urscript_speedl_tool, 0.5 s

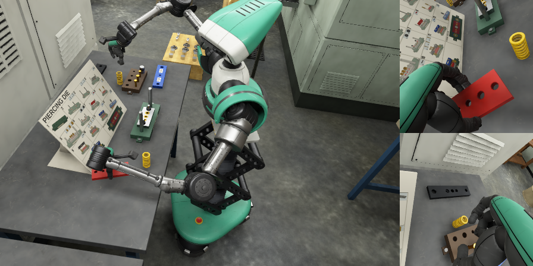R -311 756 1191, 1 100 1, -62 0 78, 23, tips 17 21 106, 17 73 107, 6 44 74, -10 40 66, -21 39 59. L -239 878 651, 0 100 0, 24 0 -97, 49, tips 16 -15 124, 23 -80 125, 6 -80 125, -10 -43 56, -22 -42 51. Base. Camera 1849, 8 70 71, 99 -11 0

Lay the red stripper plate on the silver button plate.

speedl(in_tool([0.000, 0.000, 0.000, 0.00, 0.00, 0.00]), a=5) # right
rq_move(195) # right
set_thumb([0.000, 0.000, 0.000]) # right
set_index([0.000, 0.000, 0.000]) # right
set_middle([0.000, 0.000, 0.000]) # right
set_ring([0.000, 0.000, 0.000]) # right
set_little([0.000, 0.000, 0.000]) # right
speedl(in_tool([0.085, -0.163, -0.052, 0.00, 0.00, -0.56]), a=5) # left
rq_move(163) # left
set_thumb([0.000, 0.000, 0.000]) # left
set_index([0.000, 0.000, 0.000]) # left
set_middle([0.000, 0.000, 0.000]) # left
set_ring([0.000, 0.000, 0.000]) # left
set_little([0.000, 0.000, 0.000]) # left
set_base([0.000, 0.000, 0.000])
